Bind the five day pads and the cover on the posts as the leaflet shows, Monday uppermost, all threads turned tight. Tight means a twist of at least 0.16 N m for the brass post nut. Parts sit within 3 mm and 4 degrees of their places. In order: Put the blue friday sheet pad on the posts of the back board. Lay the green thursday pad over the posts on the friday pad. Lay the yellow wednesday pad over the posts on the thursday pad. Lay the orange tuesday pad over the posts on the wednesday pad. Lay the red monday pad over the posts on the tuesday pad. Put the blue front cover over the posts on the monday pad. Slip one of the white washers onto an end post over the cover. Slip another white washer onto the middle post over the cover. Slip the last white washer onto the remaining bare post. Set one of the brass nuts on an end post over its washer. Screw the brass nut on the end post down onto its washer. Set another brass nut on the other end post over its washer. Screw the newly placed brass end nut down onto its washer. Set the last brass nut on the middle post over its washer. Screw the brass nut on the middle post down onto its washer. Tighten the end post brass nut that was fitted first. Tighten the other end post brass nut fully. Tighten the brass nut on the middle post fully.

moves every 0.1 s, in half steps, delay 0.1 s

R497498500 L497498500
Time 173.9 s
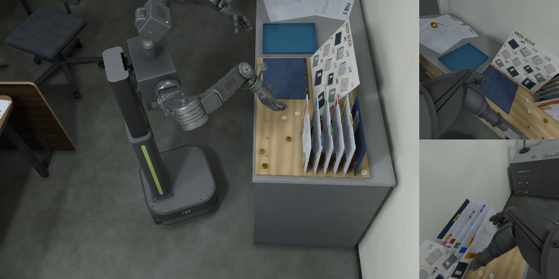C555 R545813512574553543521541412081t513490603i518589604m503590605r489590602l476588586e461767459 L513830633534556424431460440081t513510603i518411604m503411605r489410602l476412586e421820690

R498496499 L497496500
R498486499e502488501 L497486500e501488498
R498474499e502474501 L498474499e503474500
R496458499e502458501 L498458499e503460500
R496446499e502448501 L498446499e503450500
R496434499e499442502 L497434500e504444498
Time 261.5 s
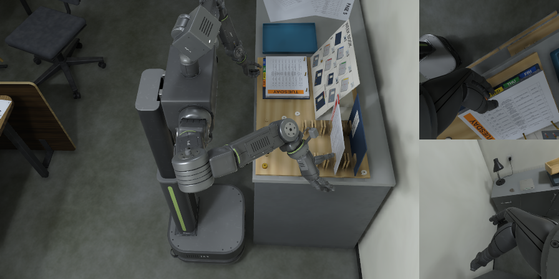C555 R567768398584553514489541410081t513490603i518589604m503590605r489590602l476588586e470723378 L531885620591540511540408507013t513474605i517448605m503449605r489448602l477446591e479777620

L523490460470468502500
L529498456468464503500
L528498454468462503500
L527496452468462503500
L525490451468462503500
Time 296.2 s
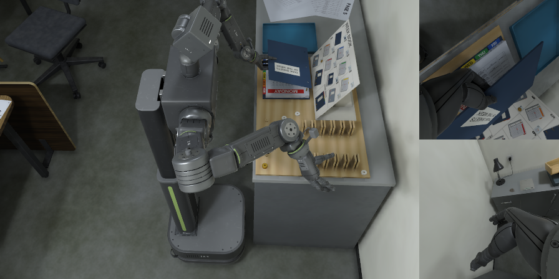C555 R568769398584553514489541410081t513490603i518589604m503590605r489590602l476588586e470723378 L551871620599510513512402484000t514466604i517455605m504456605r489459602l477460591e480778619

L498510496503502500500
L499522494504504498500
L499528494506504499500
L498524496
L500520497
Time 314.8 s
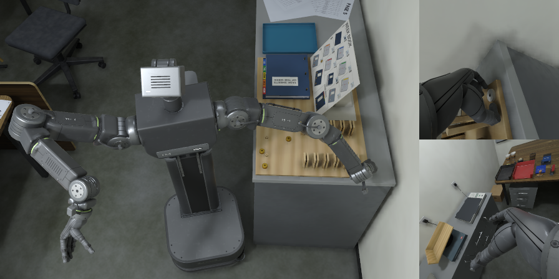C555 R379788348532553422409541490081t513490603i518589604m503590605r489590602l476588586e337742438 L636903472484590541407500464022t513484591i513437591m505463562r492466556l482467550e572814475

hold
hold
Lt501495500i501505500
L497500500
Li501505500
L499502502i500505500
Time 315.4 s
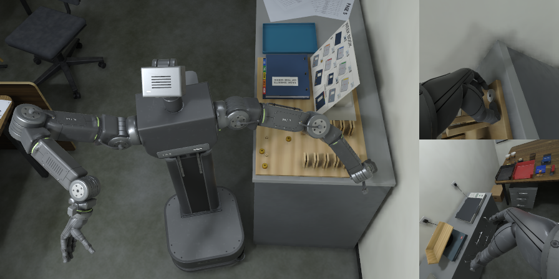C555 R379787348532553422409541490081t513490603i518589604m503590605r489590602l476588586e337742438 L636903472484590541407500464017t514481591i514441591m505463562r492466556l482467550e572814475

L499504502t500498500i500505500
Lt500498500
Lt501497500i501505500
Lt501500500i500500501
Lt500499499i500502499m500500499r500500499l501500499
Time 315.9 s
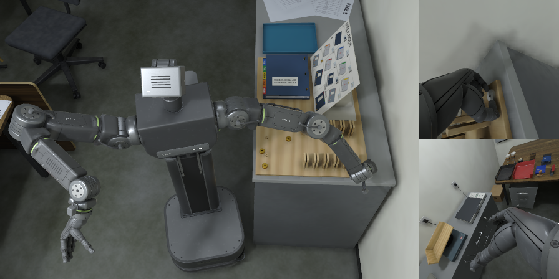C555 R379787348532553422409541490081t513490603i518589604m503590605r489590602l476588586e337742438 L636903472484590540407500464011t514478591i515445591m505464562r492466556l482467550e572815475

Lt500497499i500503499m500500497r500500497l501500498
hold
Lt501497499i501504499m500500497l500500498
Lt501497499m500500497r500500498l500500498
Lr500500498
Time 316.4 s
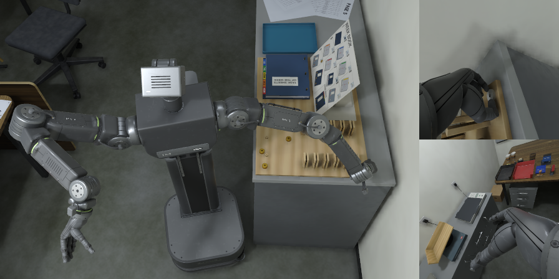C555 R379788348532553422409541490081t513490603i518589604m503590605r489590602l476588586e337742438 L636903472484590540407500463010t514477590i515446591m505463559r492466553l482467548e572815475

hold
L499502502m500500498r500500498l500499498
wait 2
L499490502m500499499r500499499l500499499
L497476500
L498456496t501498499
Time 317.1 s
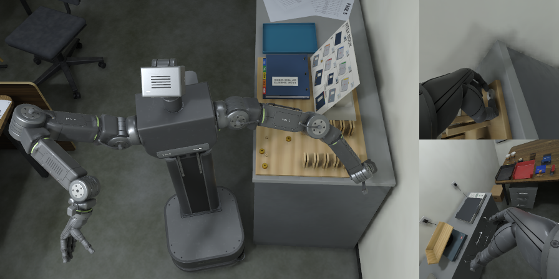C555 R379788348532553422409541490081t513490603i518589604m503590605r489590602l476588586e337742438 L636903472484590540407500464010t514477590i515446591m505463555r492466550l482466545e572814475

L493438489t500499500i500502500r500499500
L486422476m500500501l500501501
L476410466497500500500i500503500m500501502r500500501
L459406471490494503500t500498499
L440406489482484504500t500497499i500504499
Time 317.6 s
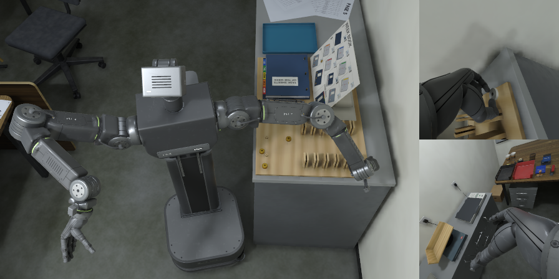C555 R379787348532553421409541490081t513490603i518589604m503590605r489590602l476588586e337742438 L635891468485590540407500464009t514476591i515447591m505463555r492465549l482466545e575802479

L423416511475474503500
L415426528474466505500t500496499i501505498m500499499
L413438534475460506500t500495498r500499499l501499499
L416446534477456507500
L421454527481454505500m500500499
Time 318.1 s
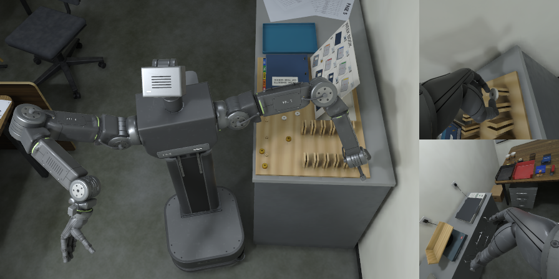C555 R379787348532553421409541490081t513490603i518589604m503590605r489590602l476588586e337742438 L620875468478595523414492449009t514476591i515447592m505463556r492465550l482466545e574776485

L427462522485452506500i501506497r499500499l500500499
L432468516488452506500
L437474512491450505500
L441480507492450504500
L445482506493450502500
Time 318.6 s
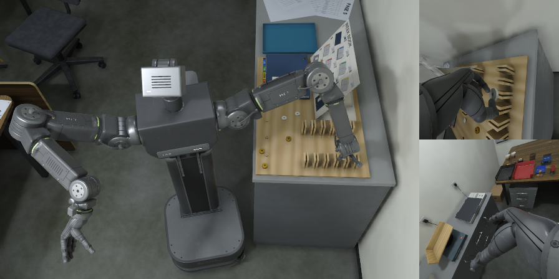C555 R379787348532553421409541490081t513490603i518589604m503590605r489590602l476588586e337742438 L605867472471596503435483426009t514476591i515447592m505463555r491465549l482466544e570763489

L449486501495452504500
L453488499495452504500
L455492496495452504500
L459494494496452502500e496498512
L461496492496452502500t500496499i501505498
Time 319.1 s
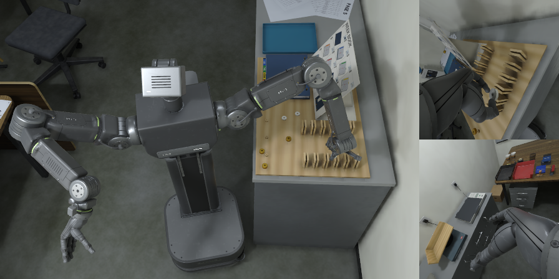C555 R379787348532553422409541490081t513490603i518589604m503590605r489590602l476588586e337742438 L595865471471595489465479409009t514476591i515447592m505463555r491465549l482466544e568759491

L462496491496452502500t500497499i501504498l500500501
L466498489496452502500m500500501r500500501
L468498486496452502500m500500502r500500502l500500502
L469500484495452504500
L471502482495452504500
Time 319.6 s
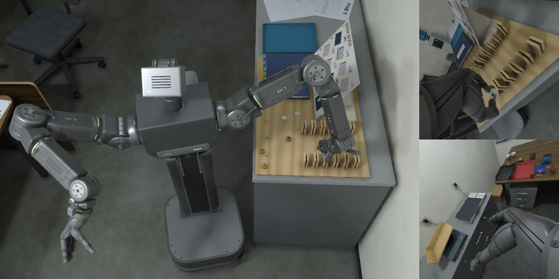C555 R379787348532553421409541490081t513490603i518589604m503590605r489590602l476588586e337742438 L588864468476594477499476403009t514477591i515448592m505463556r491465549l482466545e568759492

L472504481495452504500
L475504480495452504500
L476504479495452504500
L477504477495452504500
L480506474495452504500
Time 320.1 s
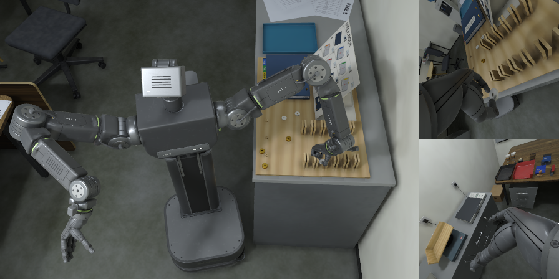C555 R379787348532553422409541490081t513490603i518589604m503590605r489590602l476588586e337742438 L583865464484593467532473409009t514477591i515448592m505463557r491465551l482466546e568760493

L482506474495452504500
L484506472495452504500
L485506471495452504500
L486506469494452505500
L489508469494452505500
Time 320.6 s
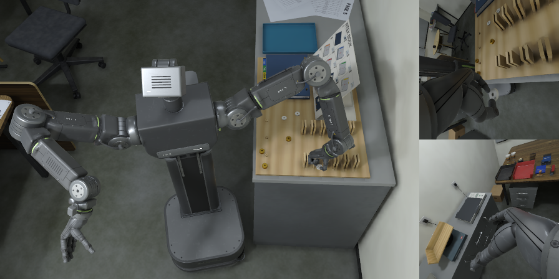C555 R379787348532553422409541490081t513490603i518589604m503590605r489590602l476588586e337742438 L579866457495592460562471427009t514477591i515448592m505463557r491465551l482466546e568761494

L492508468494452505500
L493508467492452507500
L495506464492454507500
L497506462492454507500
L498508460494454508500
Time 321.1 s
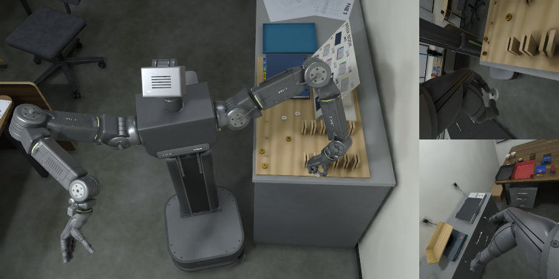C555 R379787348532553422409541490081t513490603i518589604m503590605r489590602l476588586e337742438 L578868450506590456584472454009t514477591i515448592m505463557r491465551l482466546e569764494

L498508460493452509500
L499508459493452509500
L502508458493454509500
L503508457494454511500
L506506456493454512500
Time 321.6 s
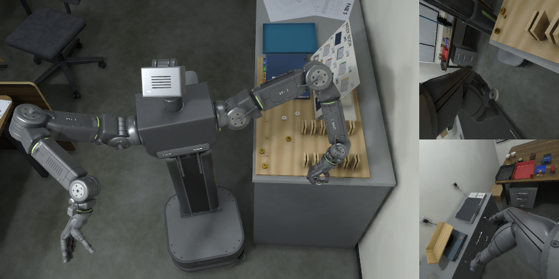C555 R379787348532553422409541490081t513490603i518589604m503590605r489590602l476588586e337742438 L579870441515588456596476486009t514477591i515448592m505463557r491465551l482466546e570767494

L507506455495454514500
L508506453493454515500
L511506453493454515500
L511506453493456515500
L514506453495456516500
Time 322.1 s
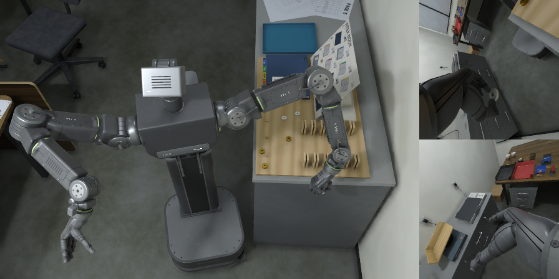C555 R379787348532553422409541490081t513490603i518589604m503590605r489590602l476588586e337742438 L581872431521589459597486519009t514477591i515448592m505463557r491465551l482466546e572772493

L514504453494458518500
L512502459495462516500l501501500
L510502467496470512500
L508500481498482509500
hold
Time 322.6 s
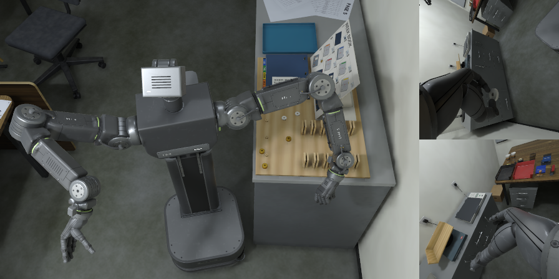C555 R379787348532553422409541490081t513490603i518589604m503590605r489590602l476588586e337742438 L584873422522590462589498546009t514477591i515448592m505463557r491465551l482466546e573777491

hold
hold
L497498500498500499500
hold
hold
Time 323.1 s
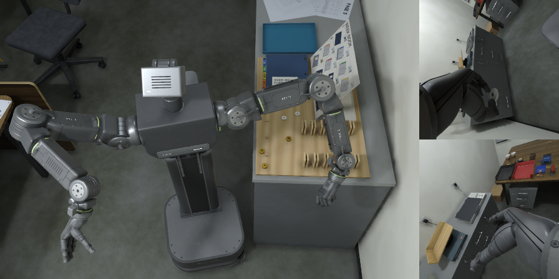C555 R379787348532553422409541490081t513490603i518589604m503590605r489590602l476588586e337742438 L584873420521590462587500550009t514477591i515448592m505463557r491465551l482467546e574778490

hold
R498494503e500494500 L499494502e499498504
R498480503e500480500 L499480502e499486504
R498462503e500464500 L498462503e500466503
R498450503e501452498 L498450503e500452500
R498448503e501446498 L498448503e501448498
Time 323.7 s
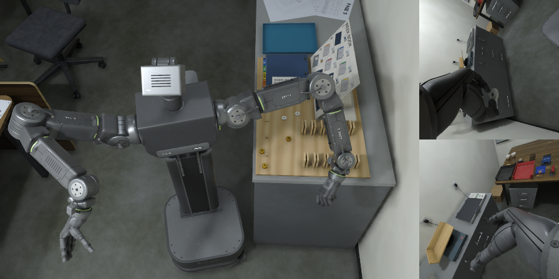C555 R379785348532553422409541490081t513490603i518589604m503590605r489590602l476588586e337739438 L584871420522590462587500550009t514477591i515448592m505463557r491465551l482467546e573776491

R499458502e500454497 L499456502e501458498
R499474502
hold
hold
hold
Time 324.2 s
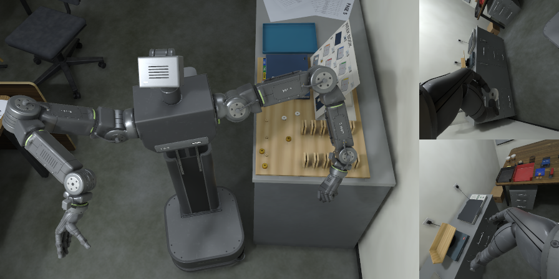C555 R379777348532553422409541490081t513490603i518589604m503590605r489590602l476588586e337731438 L584863420522590462587500550009t514477591i515448592m505463557r491465551l482467546e574769491

hold
B499500501
B494501509
B485502523
B475503539
B466504552
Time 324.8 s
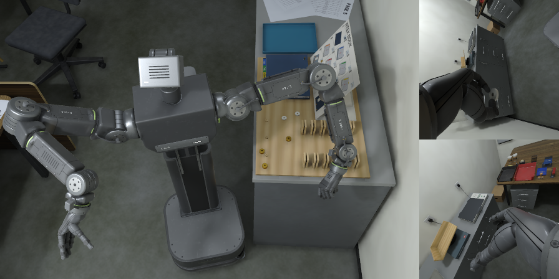C555 R383778347535553423410541488081t513490603i518589604m503590605r489590602l476588586e338732438 L586863426523590463585500552009t514477591i515448592m505463557r491465551l482467546e573768498

R499494514 B459505561
B455505568
B453505572
L497498498 B453504572
B456504567
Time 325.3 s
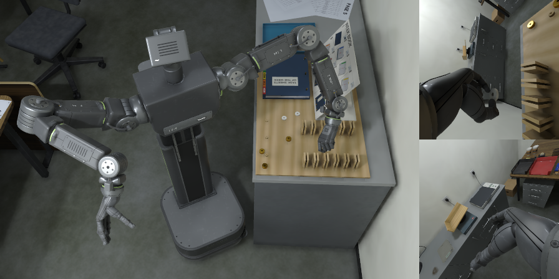C555 R414777361552553432415541467081t513490603i518589604m503590605r489590602l476588586e349732437 L593863484531590469571500570009t514477591i515448592m505463557r491465551l482467546e564768549

B462504559
B469503548
B477502535
B487502520
B495503509
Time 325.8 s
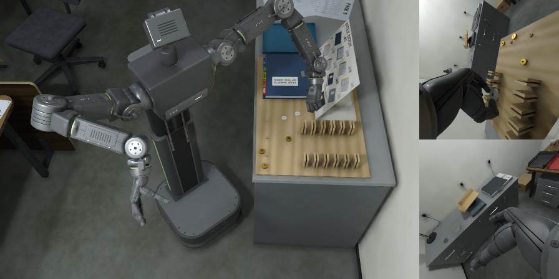C555 R436777376564553444423541451081t513490603i518589604m503590605r489590602l476588586e359732437 L588863533536590475555500583009t514477591i515448592m505463557r491465551l482467546e547768590

B497507512
B493515526
B487523543
B483530555
B480535564
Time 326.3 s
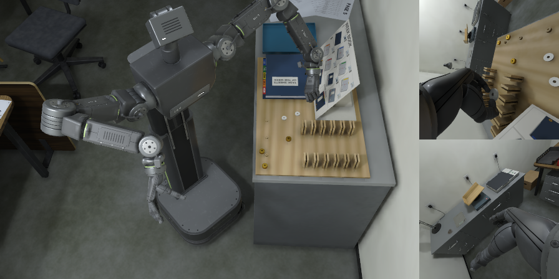C555 R451778380569553451428542445081t513490603i518589604m503590605r489590602l476588586e369732438 L589863550538590480548499588009t514477591i515448592m505463557r491465551l482467546e543768606

B477538570
B476539572
B478538571
B480534566
B482530557
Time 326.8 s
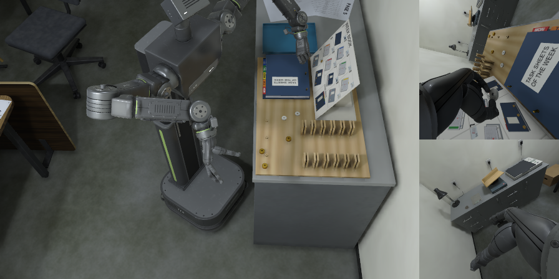C555 R496777414579553469444541428081t513490603i518589604m503590605r489590602l476588586e401732446 L586863613542590489524500597009t514477591i515448592m505463557r491465551l482467546e527768653

B486525545
B490517532
B495509517
hold
hold
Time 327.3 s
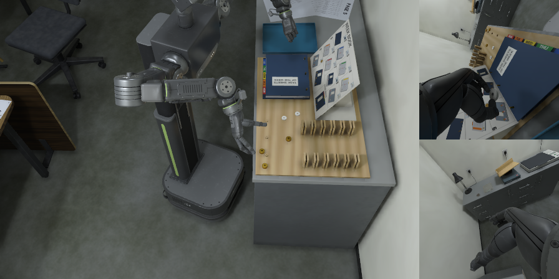C555 R517777438583553481456541420081t513490603i518589604m503590605r489590602l476588586e419732454 L576863647543590495509501600009t514477591i515448592m505463557r491465551l482467546e512768678

hold
hold
hold
hold
hold
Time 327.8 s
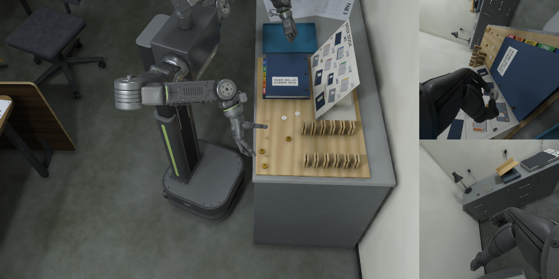C555 R517777436583553481456541420081t513490603i518589604m503590605r489590602l476588586e419732454 L576863646543590496509500600009t514477591i515448592m505463557r491465551l482467546e512768678

hold
hold
hold
hold
hold
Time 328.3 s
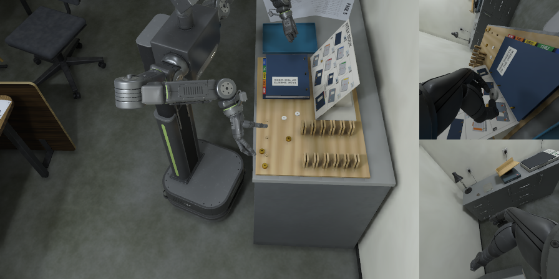C555 R517777436583553481456541420081t513490603i518589604m503590605r489590602l476588586e419732454 L576863646543590496509500600009t514477591i515448592m505463557r491465551l482467546e512768678

L515518497
L535538491
L558566487
L573582484
L580590481
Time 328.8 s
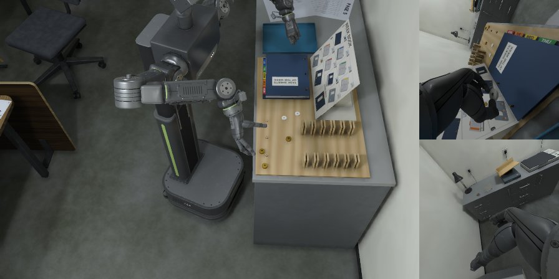C555 R517777436583553481456541420081t513490603i518589604m503590605r489590602l476588586e419732454 L581868645543590496510500600009t514477591i515448592m505463557r491465551l482467546e516775677

L577590482500498500500t501496498
L557580486
L533566490t501495498i501505498m500500499r500500499l500499499
L512542494
Lm500500498r500500498
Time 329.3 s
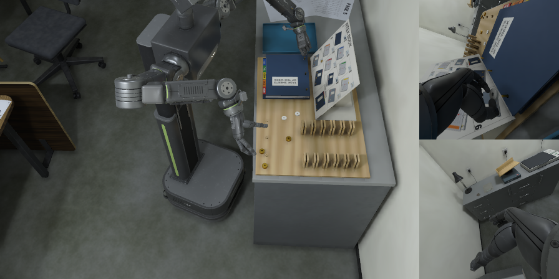C555 R517777436583553481456541420081t513490603i518589604m503590605r489590602l476588586e419732454 L595886642543590495509501600009t515477591i515448592m505463557r491465550l482466546e527795668

Lt500496498i500504498m500500499
Lt500497499r501500500
Lm500500501r500500501
Lm500500502l501501501
L500500500500500503500
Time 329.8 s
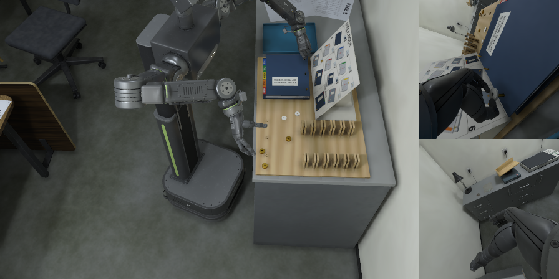C555 R517777436583553481456541420081t513490603i518589604m503590605r489590602l476588586e419732454 L595889642543590496509500600009t515477591i515448592m505463555r492465549l482466545e528798667

L504502498498500509500
L506504499497500513500
L506506499497500513500
L503510500500500510500
L501514498
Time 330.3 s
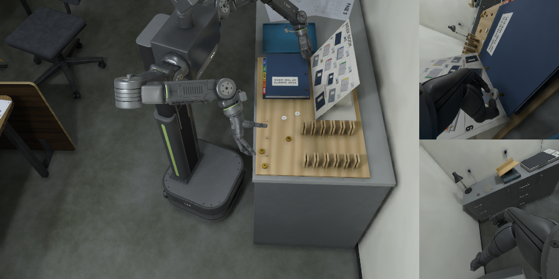C555 R517777436583553481456541420081t513490603i518589604m503590605r489590602l476588586e419732454 L596890642538592495509502600009t515477591i515448592m505463557r491465550l482467546e530800665

L498516499
L497518500
L497518500
L497518500
L497514500
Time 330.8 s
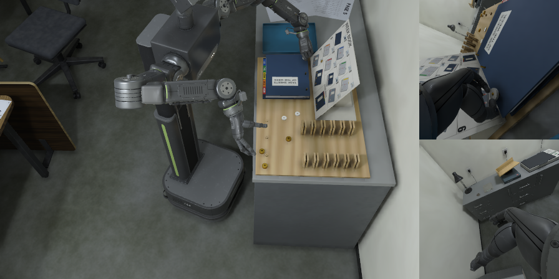C555 R517777436583553481456541420081t513490603i518589604m503590605r489590602l476588586e419732454 L597893642535593495509502600009t515477591i515448592m505463557r491465550l482467546e531803662

hold
hold
hold
Lt500498499i501503499
Lt500499500i500501500
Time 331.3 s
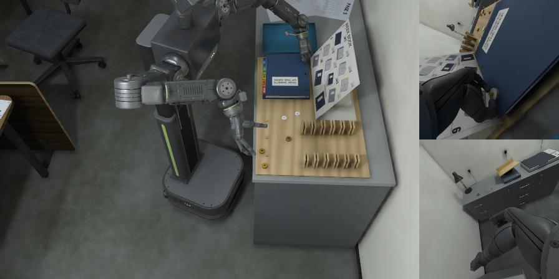C555 R517777436583553481456541420081t513490603i518589604m503590605r489590602l476588586e419732454 L596895642535593495509502600009t515477591i515448592m505463557r491465550l482467546e531805661

Lt500501500i500499500
Lt500502500
Lt500503500i500497500
Lt499506500i499493500m500500502r500500502l500500501
L498498499t499506500i499491500m500501504r500501504l500501503
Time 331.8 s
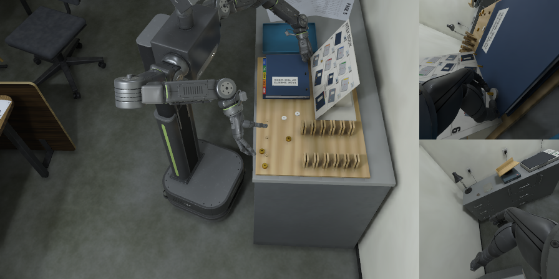C555 R517777436583553481456541420081t513490603i518589604m503590605r489590602l476588586e419732454 L596895642535593495509502600012t515479591i515446592m505463557r491465550l482467546e531805661

Lr500501504
Lt500502499m500500503l500500503
Lr500500502
L497496500
L497478500m500500501
L497458498
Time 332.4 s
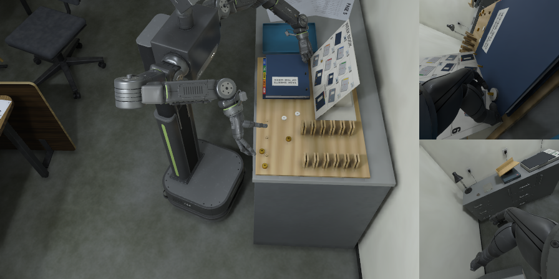C555 R517777436583553481456541420081t513490603i518589604m503590605r489590602l476588586e419732454 L597895642535593495509502600021t514484590i514438592m505463562r492466555l482467550e531805661

L489440479499500504500
L477432454499502507500
L463442423499502512500
L450458398499502514500
L442472379499502517500
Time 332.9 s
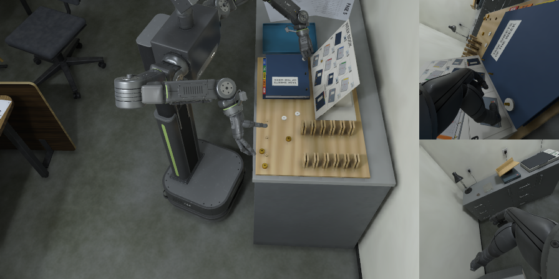C555 R517777436583553481456541420081t513490603i518589604m503590605r489590602l476588586e419732454 L594885636532595495509502600021t514484590i514438592m505463562r492466555l482467550e529795667

L440480372499502517500
L439486369499502517500
L439490369501502516500
L439496369501500516500
L439500369502500514500
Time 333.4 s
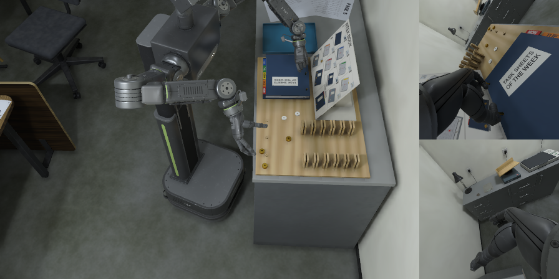C555 R517777436583553481456541420081t513490603i518589604m503590605r489590602l476588586e419732454 L582881610521598495510503599021t514484590i514438592m505463562r492466555l482467550e530792667

L440504368502500514500e544514456
L442508369502500514500
L445512369502498514500
L445518369502498514500
L448522368503498512500
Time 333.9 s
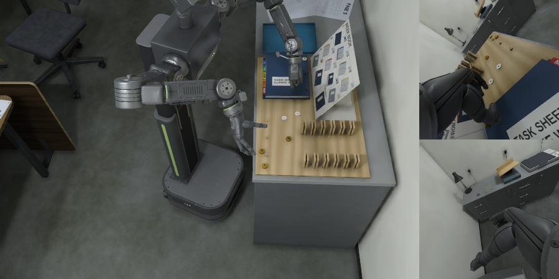C555 R517777436583553481456541420081t513490603i518589604m503590605r489590602l476588586e419732454 L570883583511599497510502600021t514484590i514438592m505463562r492466555l482467550e538796658

L449526370503498512500
L457534376504498511500
L462542389503498510500
L474550422
L485554458
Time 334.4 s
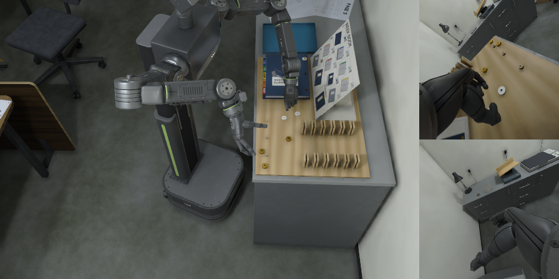C555 R517777436583553481456541420081t513490603i518589604m503590605r489590602l476588586e419732454 L561889556502600500508500600021t514484590i514438592m505463562r492466555l482467550e549803639

L492540484
L496522499500500500500
hold
hold
hold
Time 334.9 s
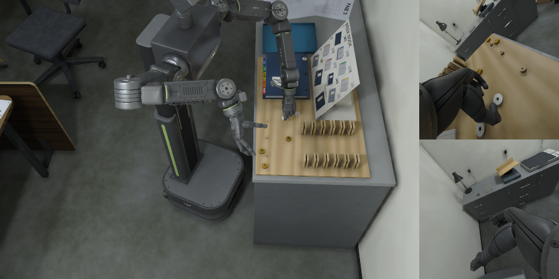C555 R517777436583553481456541420081t513490603i518589604m503590605r489590602l476588586e419732454 L559897551501600500508500600021t514484590i514438592m505463562r492466555l482467550e549809632

hold
L497502500
L497506500
L497510500
L497512500
L497512500
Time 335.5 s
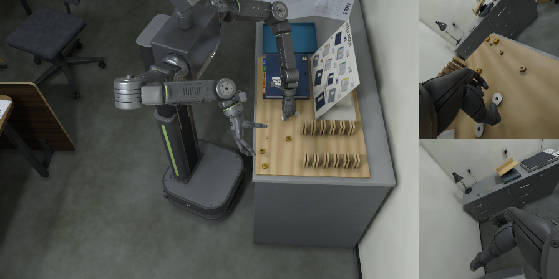C555 R517777436583553481456541420081t513490603i518589604m503590605r489590602l476588586e419732454 L559898551501600500508500600021t514484590i514438592m505463562r492466555l482467550e549809632

L499514502
L499514502
L499512502
L497512500
L497512500
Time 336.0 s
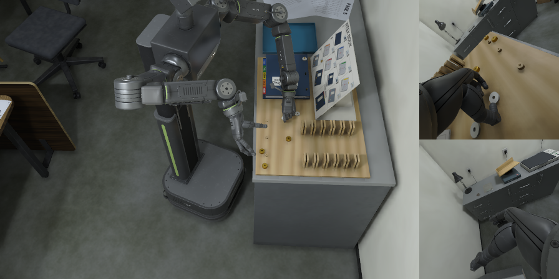C555 R517777436583553481456541420081t513490603i518589604m503590605r489590602l476588586e419732454 L559901551501600500508500600021t514484590i514438592m505463562r492466555l482467550e549811630

L497514500
L499514502
L499514502
L499512502
L498510503
